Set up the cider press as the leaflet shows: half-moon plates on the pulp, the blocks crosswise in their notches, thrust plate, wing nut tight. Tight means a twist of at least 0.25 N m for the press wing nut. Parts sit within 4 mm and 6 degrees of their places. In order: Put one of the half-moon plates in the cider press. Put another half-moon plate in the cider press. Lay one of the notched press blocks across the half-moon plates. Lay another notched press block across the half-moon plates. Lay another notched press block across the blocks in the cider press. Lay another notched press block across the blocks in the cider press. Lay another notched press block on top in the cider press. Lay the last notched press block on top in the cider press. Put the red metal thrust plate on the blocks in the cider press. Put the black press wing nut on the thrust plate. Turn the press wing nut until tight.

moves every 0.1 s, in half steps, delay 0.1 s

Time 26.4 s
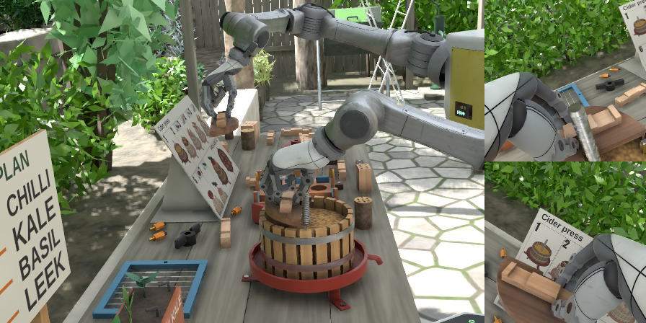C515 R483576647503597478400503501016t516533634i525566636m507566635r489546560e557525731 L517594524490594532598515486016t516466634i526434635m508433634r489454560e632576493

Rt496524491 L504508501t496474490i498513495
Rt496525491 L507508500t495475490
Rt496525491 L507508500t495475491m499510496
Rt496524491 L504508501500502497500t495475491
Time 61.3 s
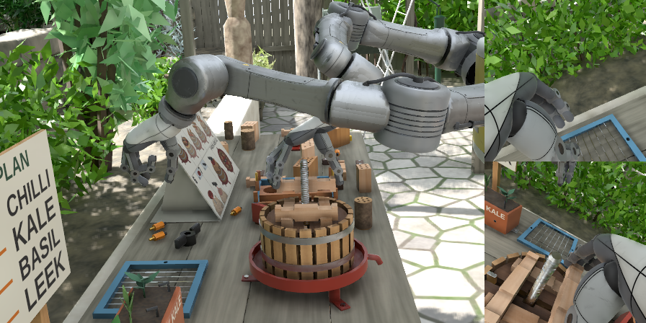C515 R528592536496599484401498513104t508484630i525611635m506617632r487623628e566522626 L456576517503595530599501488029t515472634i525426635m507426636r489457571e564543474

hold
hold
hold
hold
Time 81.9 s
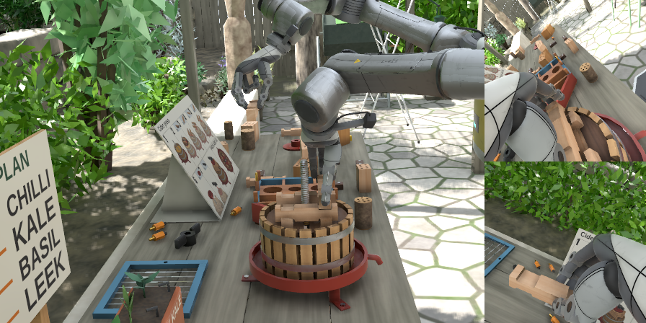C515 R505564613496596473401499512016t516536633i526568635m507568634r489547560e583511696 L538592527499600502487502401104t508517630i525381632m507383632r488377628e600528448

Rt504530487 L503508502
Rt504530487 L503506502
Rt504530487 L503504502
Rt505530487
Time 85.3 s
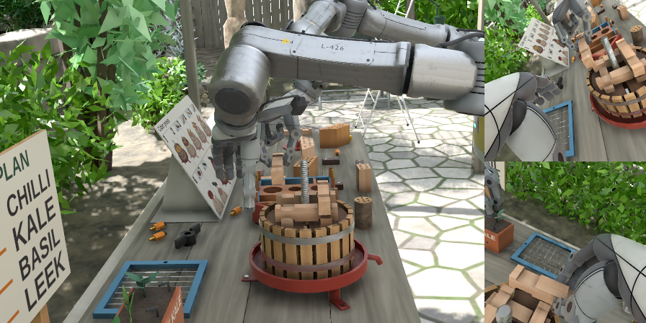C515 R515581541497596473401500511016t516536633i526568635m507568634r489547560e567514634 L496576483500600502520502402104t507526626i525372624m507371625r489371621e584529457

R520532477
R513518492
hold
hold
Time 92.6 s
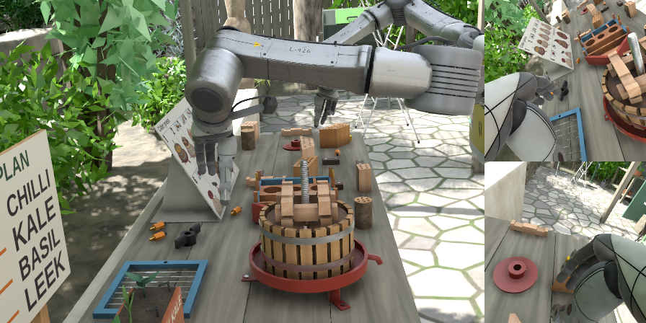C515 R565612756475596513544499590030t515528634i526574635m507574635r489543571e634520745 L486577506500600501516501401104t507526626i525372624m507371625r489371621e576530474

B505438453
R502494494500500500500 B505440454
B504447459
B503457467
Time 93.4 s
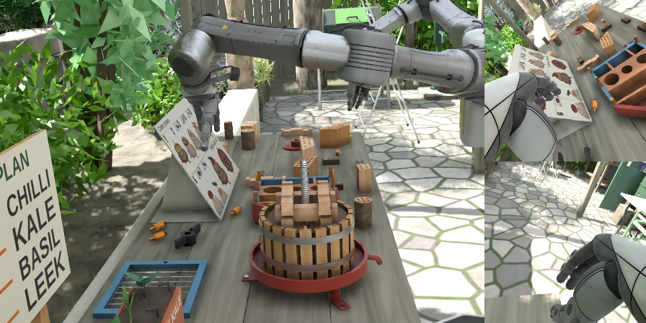C515 R604612809478596517560500580030t515528634i526574635m507574635r489543571e672520788 L479576579500600501497501400104t507526626i525372624m507371625r489371621e558530535

B512469474
B516456465
B519446457
B520442452
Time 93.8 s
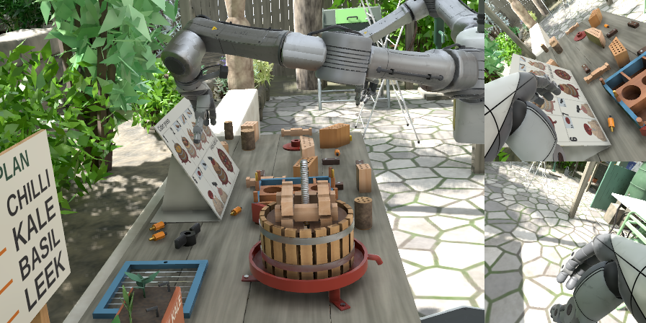C515 R617612828480596519566499575030t515528634i526574635m507574635r489543571e681520799 L475577608500600501489501401104t507526626i525372624m507371625r489371621e553530554

B520441451
B519445454
B517452460
B514463469
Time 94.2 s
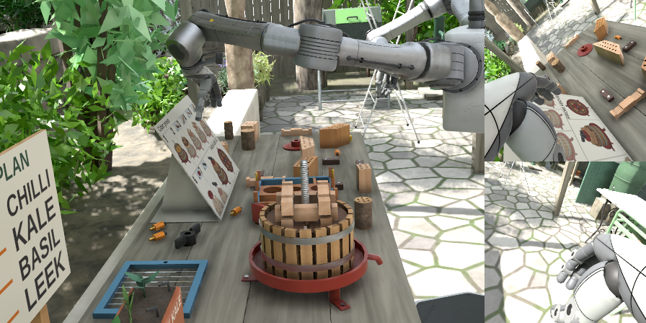C515 R649612863482596521577500564030t515528634i526574635m507574635r489543571e711520826 L476576666500600500474500403104t507526626i525372624m507371625r489371621e544530604

B509476479
B504489490
hold
hold
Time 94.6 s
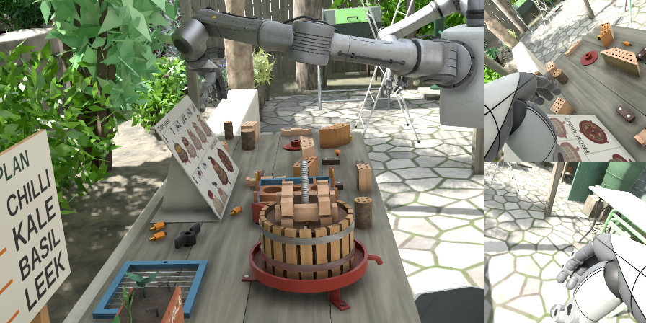C515 R658612870483596522579500561030t515528634i526574635m507574635r489543571e718519831 L478576680500600500471500404104t507526626i525372624m507371625r489371621e543530616

hold
hold
hold
hold
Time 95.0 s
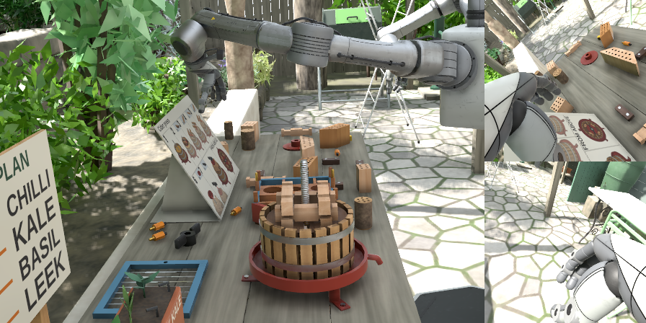C515 R658612870483596522579500561030t515528634i526574635m507574635r489543571e718520831 L477577680500600501471501404104t507526626i525372624m507371625r489371621e543530616

hold
hold
hold
L505500504500498500500
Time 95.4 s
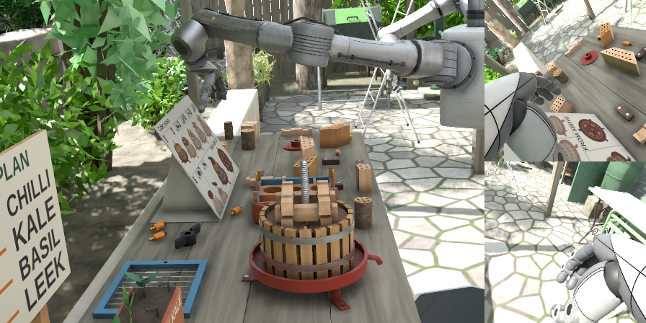C515 R657612870483596522579500561030t515528634i526574635m507574635r489543571e718520831 L477577679500600501471501404104t507526626i525372624m507371625r489371621e543530616

L515504524500492500500
L527510548500484500500
L543516577500472500500
L553522600500464500500
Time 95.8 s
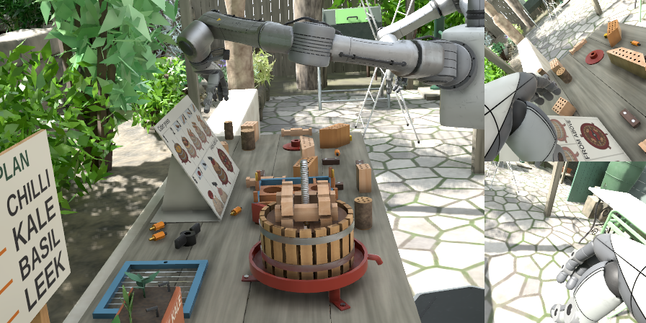C515 R657612870483596522579500561030t515528634i526574635m507574635r489543571e718520831 L482579688500600500482500402104t507526626i525372624m507371625r489371621e544530613

L561526613502460501500e502490501
L564528618502460501500e498484516
L564528618502460501500e493482530
L564528618502460501500
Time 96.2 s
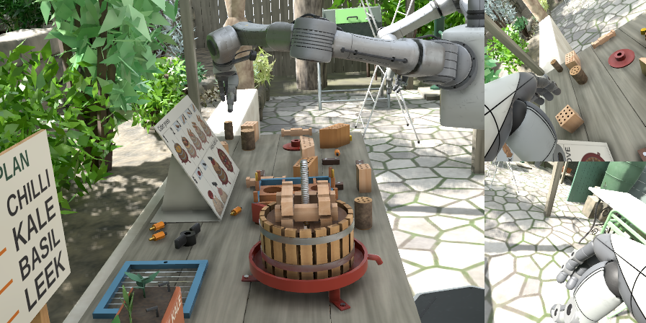C515 R658612870483596522579500561030t515528634i526574635m507574635r489543571e718520831 L494585712500600499510499401104t507526626i525372624m507371625r489371621e544527616

L563528620503458502500
L563530620503458502500
L564528618503460502500
L564528618502460501500
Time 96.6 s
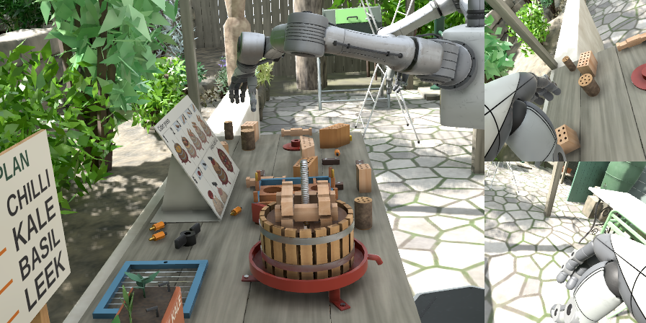C515 R657612870483596522579500561030t515528634i526574635m507574635r489543571e718520831 L504590733500600499536499407104t507526626i525372624m507371625r489371621e542526624

L563528620502458501500
L563530620502458501500e483522622
L561530618502458501500e491524633
L561528618500458503500e500528640
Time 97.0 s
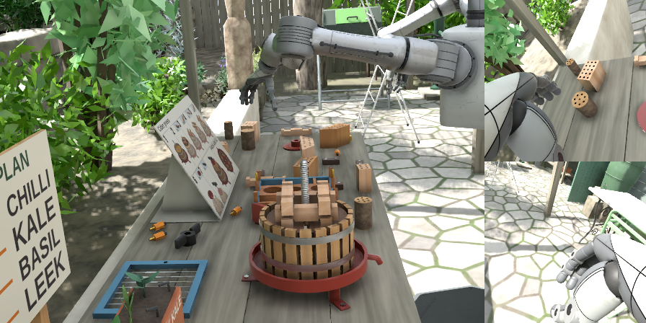C515 R657612870483596522579500561030t515528634i526574635m507574635r489543571e718520831 L518597760501600499564499423104t507526626i525372624m507371625r489371621e537530652

L561528618500458503500e513526650
L563530617500460503500e526528652
L561528616502460501500e539530654
L563528617503458502500e554534655
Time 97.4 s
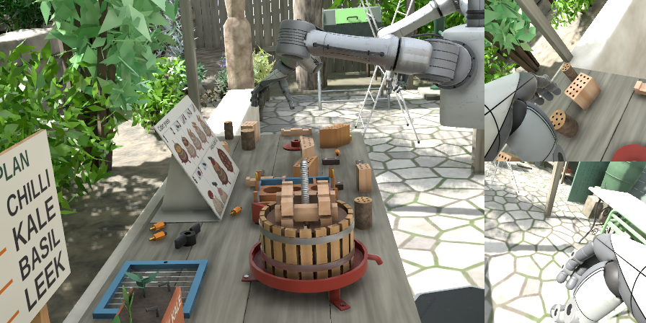C515 R658612870483596522579500561030t515528634i526574635m507574635r489543571e718520831 L531604784501600499583499445104t507526626i525372624m507371625r489371621e542535682

L560526617502458504500e571534655
L561528616500458503500e590538657
L561528613500460503500
L557524605500462503500
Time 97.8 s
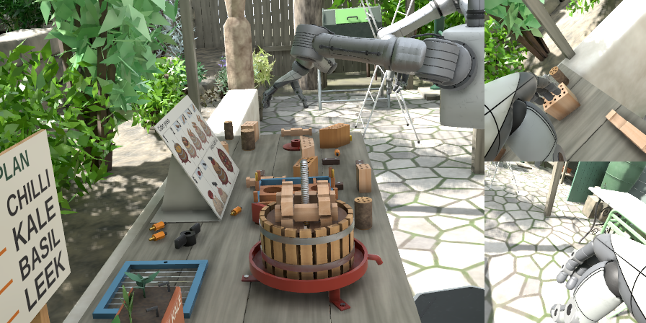C515 R658612870483596522579500561030t515528634i526574635m507574635r489543571e718520831 L541609805501600499595499468104t507526626i525372624m507371625r489371621e553540705

L545520584500470503500
L532514557502478504500
L518508526503488502500
hold
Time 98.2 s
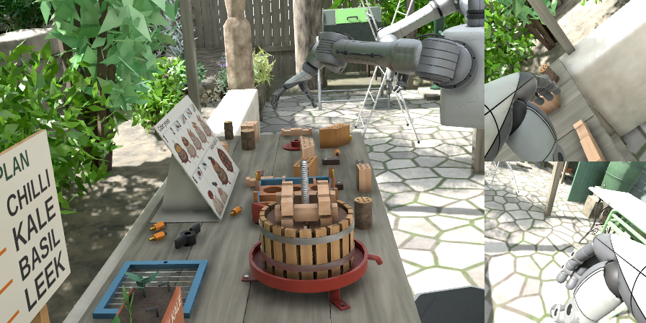C515 R658612870483596522579500561030t515528634i526574635m507574635r489543571e718519831 L550613822501600499599499487104t507526626i525372624m507371625r489371621e574548727

L500498497
hold
hold
hold
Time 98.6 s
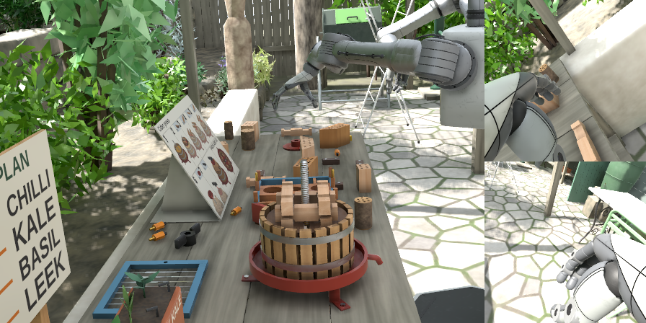C515 R657612870483596522579500561030t515528634i526574635m507574635r489543571e718519831 L550613822500600500599500487104t507526626i525372624m507371625r489371621e576550728

hold
L500496493
L499496492
hold
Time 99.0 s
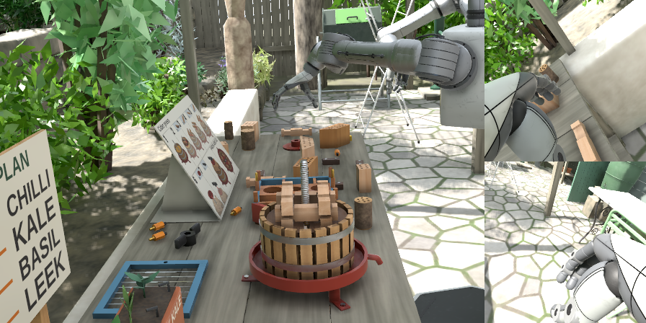C515 R658612870483596522579500561030t515528634i526574635m507574635r489543571e718519831 L550613822500600500599500487104t507526626i525372624m507371625r489371621e575549728

hold
hold
L502516494
L502536494
L502558494e514538511
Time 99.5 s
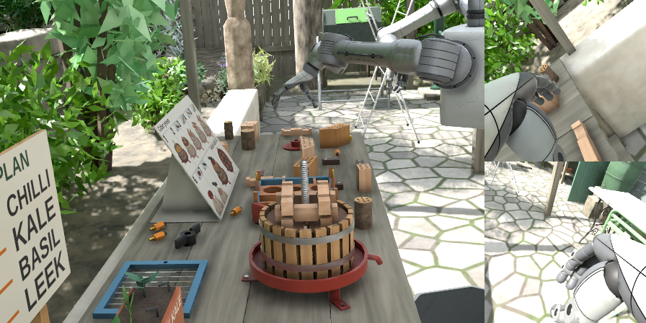C515 R658612870483596522579500561030t515528634i526574635m507574635r489543571e718520831 L550615821500600500599500487104t507526626i525372624m507371625r489371621e575551728

Re494502501 L499570494e520544513
L501572496
L501570496
L501548496
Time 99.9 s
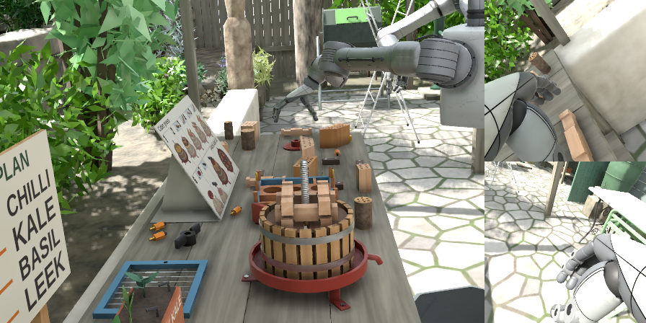C515 R658613870483596522579500561030t515528634i526574635m507574635r489543571e718520831 L550628821501600500599499487104t507526626i525372624m507371625r489371621e577558729

L502534494
L501514496
L501504496
hold
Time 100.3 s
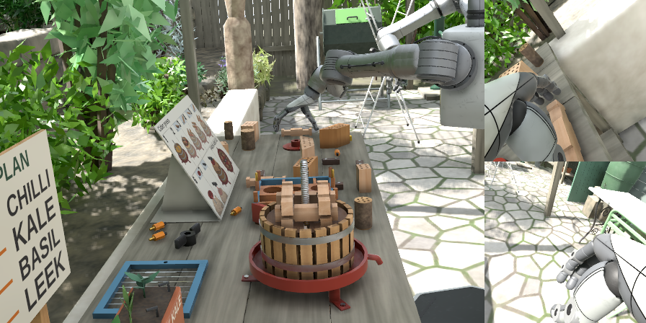C515 R658612870483596522579500561030t515528634i526574635m507574635r489543571e718519831 L550636821500600500599500487104t507526626i525372624m507371625r489371621e579563729

hold
Lt500501500i501505504m500505505r499505505
Lt501491505m500509505
Lt502482508i500505504m500511504r499505505
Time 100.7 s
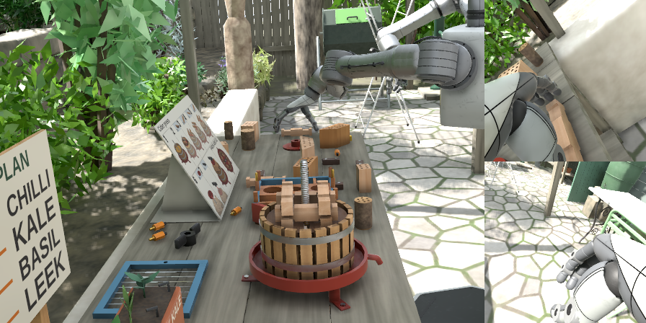C515 R658612870483596522579500561030t515528634i526574635m507574635r489543571e718520831 L550636821500600500599500487104t507525627i526375627m507375629r488375624e579564729

Lt502485505i499506503m500513503r500505504
Lt502488503i499506503m500511503r500503503
Lt501492501i500506503m500512503r500500502
Lt501494500i500506503
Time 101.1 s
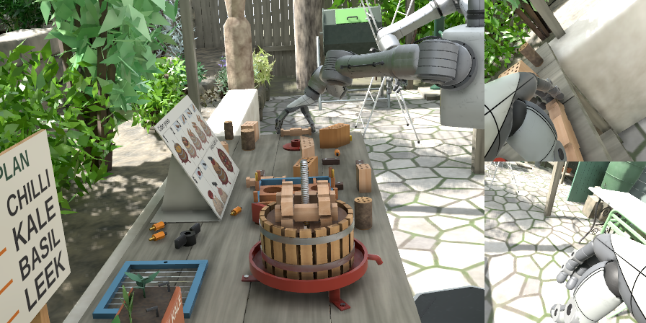C515 R658612870483596522579500561030t515528634i526574635m507574635r489543571e718520831 L550636821500600500599500487104t508513631i525381631m507381631r488378628e579563729

Lt501495501i500505503
Li500502501
Lt501494502i500499500m500509501
Lt501493502i500498500
hold
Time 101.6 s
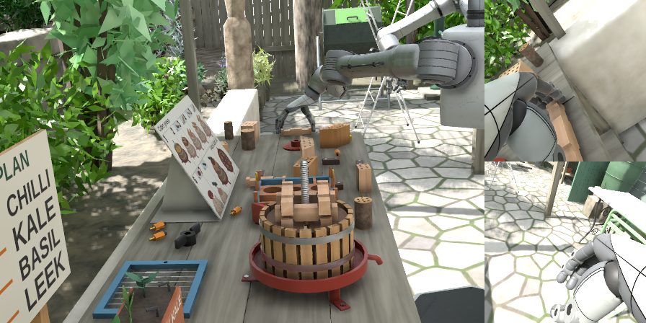C515 R658612870483596522579500561030t515528634i526574635m507574635r489543571e718520831 L550636821500600500599500487104t508514630i525385633m507382631r488377629e579563729

L501494496
L501476496
L500452497
L501426496e495454504
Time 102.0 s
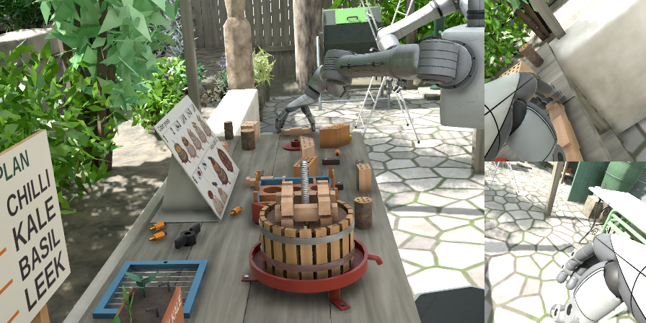C515 R658612870483596522579500561030t515528634i526574635m507574635r489543571e718520831 L550633821500600500599500487104t508513630i526384633m507381631r488377629e577561729

L503412492
L508414486
L514428478498502499500
L520434467497506500500
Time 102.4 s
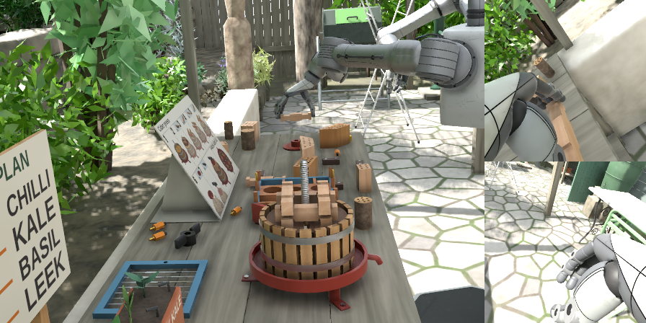C515 R658612870483596522579500561030t515528634i526574635m507574635r489543571e718519831 L551619820500600501599500487104t508513630i526384633m507381631r488377629e574552727

L526434459500506500500
L535436446500508500500e462444461
L545440434498510499500e460442453
L553440422498512499500e460444447
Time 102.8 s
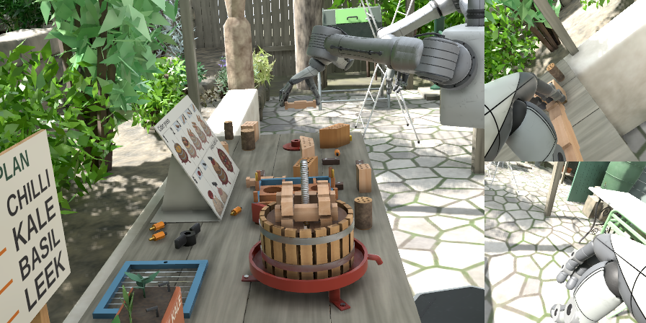C515 R658612870483596522579500561030t515528634i526574635m507574635r489543571e718519831 L557605811499600501598501482104t508513630i526384633m507381631r488377629e564537717

L558440416498514499500e462450447
L549450427497512498500e472462457
L536464445497508498500e484472471
L520480470
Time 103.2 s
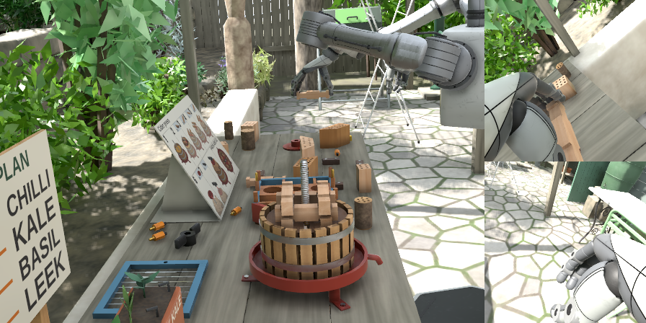C515 R658612870483596522579500561030t515528634i526574635m507574635r489543571e718519831 L566595798499600501597502474104t508513630i526384633m507381631r488377629e558530708

L508492489
hold
hold
hold
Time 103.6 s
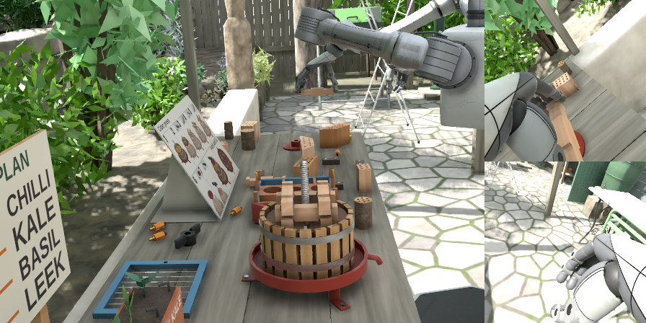C515 R658612870483596522579500561030t515528634i526574635m507574635r489543571e718520831 L569593794500600500596500473104t508513630i526384633m507381631r488377629e557527706

hold
B499503503
B496512511
B491524524
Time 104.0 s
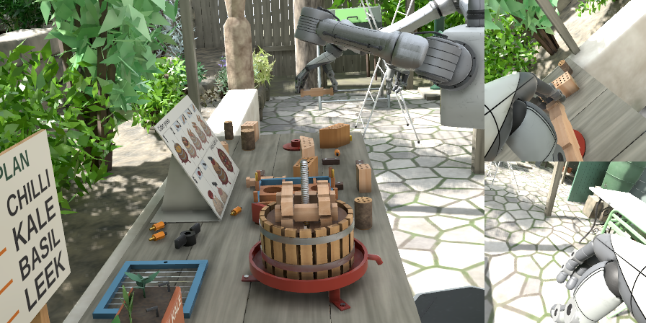C515 R655613869483596521578500562030t515528634i526574635m507574635r489543571e715520830 L567593792499600499597500474104t508513630i526384633m507381631r488377629e556527703

B486537537
B481547548
B478555555
B475560560
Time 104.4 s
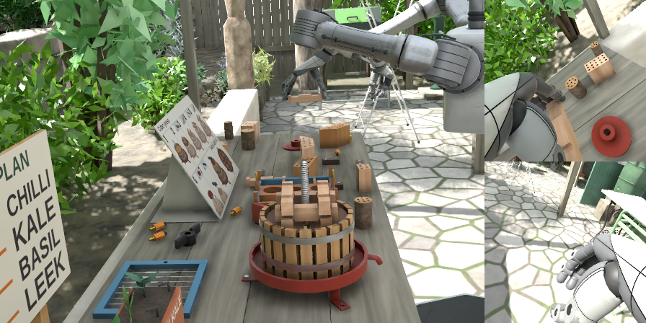C515 R626612844480596519570500572030t515528634i526574635m507574635r489543571e692519814 L549593756500600500599500486104t508513630i526384633m507381631r488377629e549527667

B475561562
B475560561
B477555557
B480548549
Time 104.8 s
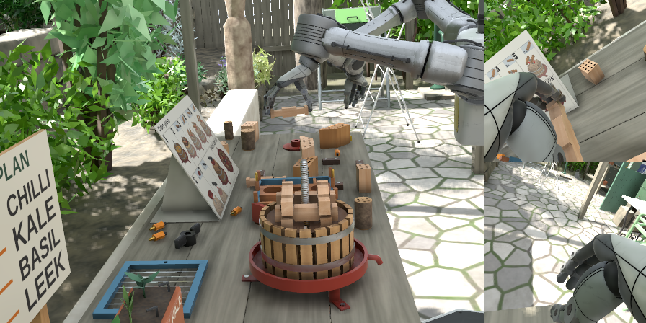C515 R594612806478596516556500583030t515528634i526574635m507574635r489543571e664520788 L533593707500600500600500503104t508513630i526384633m507381631r488377629e548527620

B485538539
B490526527
B495513514
B499509508
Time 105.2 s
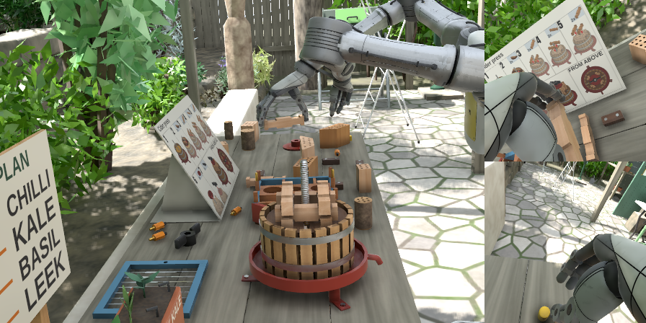C515 R581611785476596514549499587030t515528634i526574635m507574635r489543571e651520774 L528592681500600500599500512104t508513630i525384633m507381631r488377629e551528597

B502516513
B502529525
B502541537
B501553546
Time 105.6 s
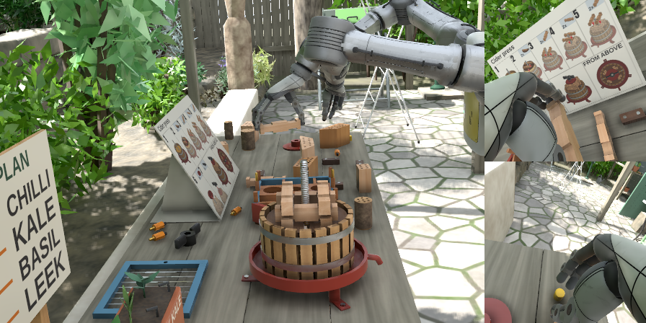C515 R567613771475596512544500590030t515528634i526574635m507574635r489543571e638519761 L521593664500600499598500518104t508513630i526384633m507381631r488377629e550527577

B501561553
B501565557
B501565558
B501564557
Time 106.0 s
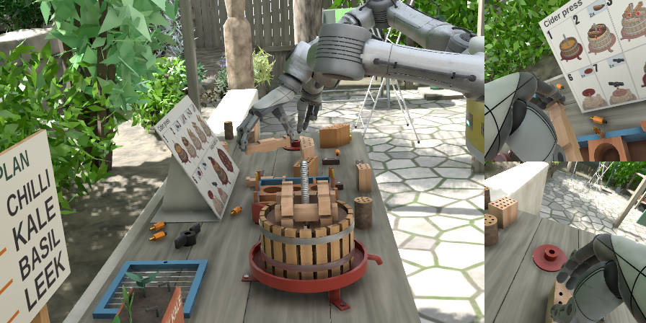C515 R539612725474596508529500596030t515528634i526574635m507574635r489543571e611519729 L511593612500600500594500534104t508513630i526384633m507381631r488377629e552527533

B501560553
B502552547
B502542537
B501529526
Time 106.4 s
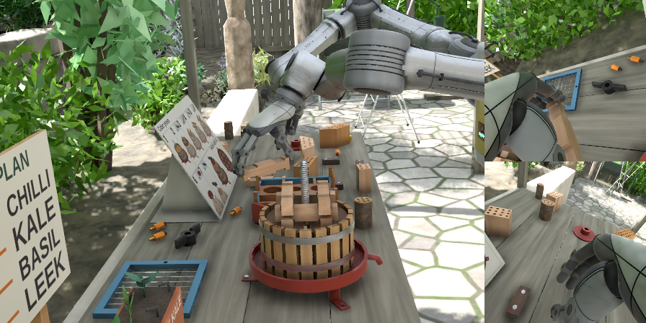C515 R521612684473596505516499599030t515528634i526574635m507574635r489543571e592520698 L508593568500600500589500546104t508513630i525384633m507381631r488377629e560527497

B501515513
hold
hold
hold
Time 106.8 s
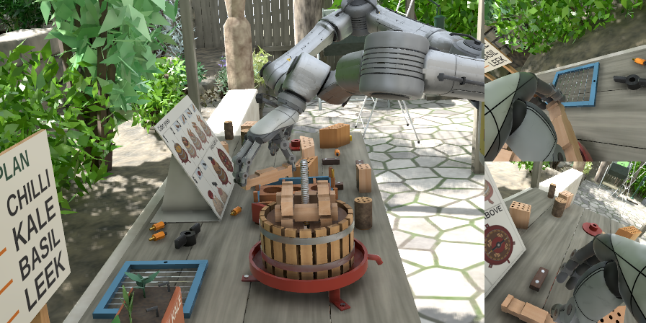C515 R519612678473596504514500599030t515528634i526574635m507574635r489543571e589520692 L508592562500600500588500548104t508513630i526384633m507381631r488377629e561527490

hold
hold
R495490486t500497500i500502500m500502500 L510480480500506500500
R486490482t499495500i500505500m500505500 L515460466500514500500
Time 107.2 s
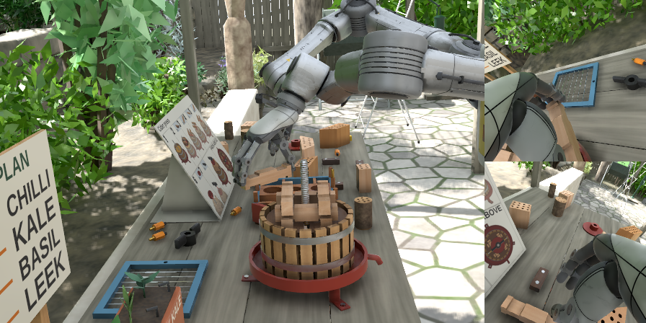C515 R519612678473596504513500599030t515528634i526574635m507574635r489543571e589520692 L508592561500600500588500548104t508513630i526384633m507381631r488377629e561527490

R488492486 L522436447499520502500
L528424429502526501500
R502496497 L531418421502530501500
L533424420500530500500e551462401
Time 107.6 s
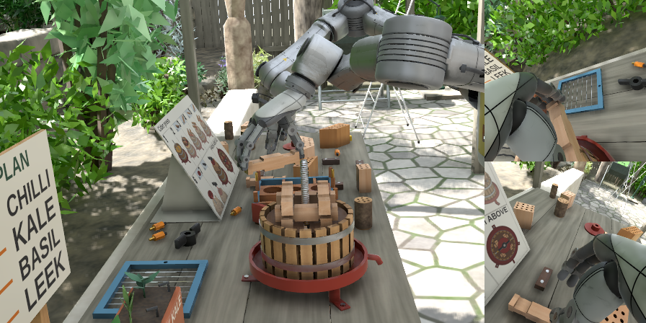C515 R517611676473596504514500599039t514523634i526579635m507579635r489543571e587519691 L513580550499600500594501533104t508513630i526384633m507381631r488377629e566521476

L533436420498530499500
R503498500 L531450421500530500500
L529470424500528500500
L527486430500526500500
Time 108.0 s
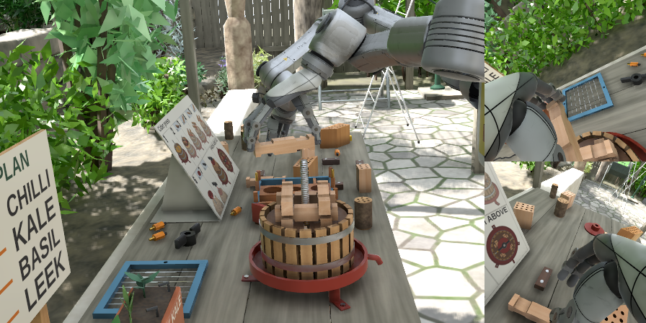C515 R517611676473596504514500599039t514523634i526579635m507579635r489543571e587519691 L519568534498600500599502512104t508513630i525384633m507381631r488377629e577515456

L524504438500522500500
L522518444500520500500
L522528451500518500500e538520449
L518536459501516498500
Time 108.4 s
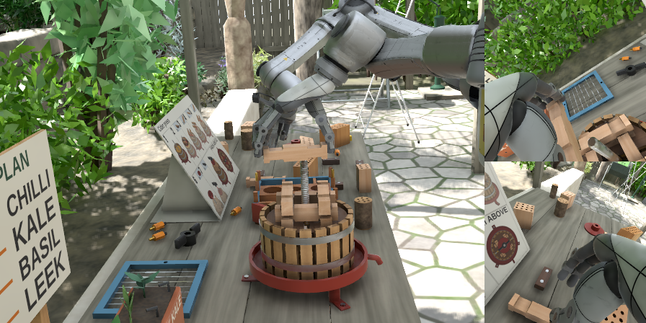C515 R517611676473596504514500599039t514523634i526579635m507579635r489543571e587519691 L523570522497600500600503496104t508513630i525384633m507381631r488377629e587518440

L516546472501514498500
L513558482500510500500
L510556500
L506544515
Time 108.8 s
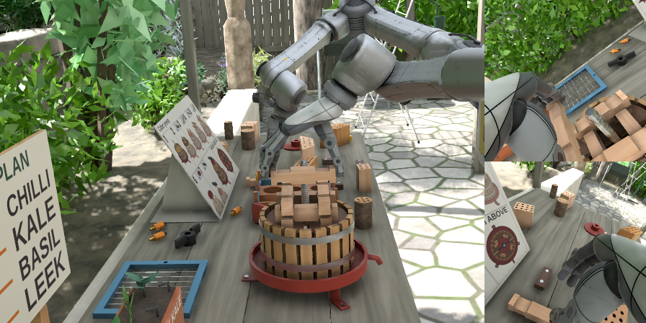C515 R517611676473596504514500599039t514523634i526579635m507579635r489543571e587519691 L526581517497600500599503487104t508513630i525384633m507381631r488377629e592526433

L505524514
hold
L503498500
hold
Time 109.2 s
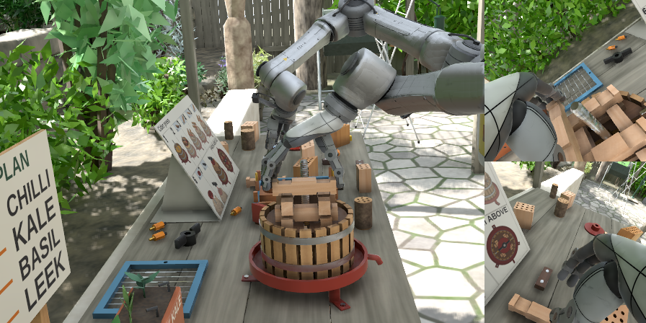C515 R517611676473596504514500599039t514523634i526579635m507579635r489543571e587519691 L526585519497600500599503487104t508513630i526384633m507381631r488377629e590528434

hold
hold
hold
R502496497 L501498498
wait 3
